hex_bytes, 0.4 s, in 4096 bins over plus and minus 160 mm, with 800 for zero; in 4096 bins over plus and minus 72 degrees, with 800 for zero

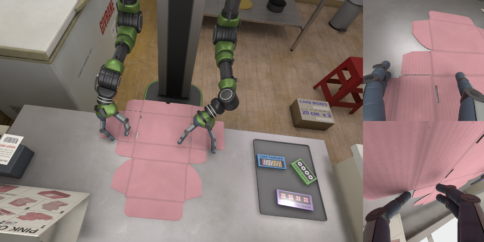R -203 816 413, 42 67 -61, 91 -34 25, 50, tips 0 -34 146, 12 33 147, -12 33 147. L 132 815 374, -20 70 -68, -98 -9 18, 126, tips 0 75 145, 12 -74 147, -12 -74 146. Base. Camera 1624, 7 85 52, 100 -8 0

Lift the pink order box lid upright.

71B82A7A67B580780C96D80080080080080080080080080085489F71E8097B680C000800800800800800800800800800800800800
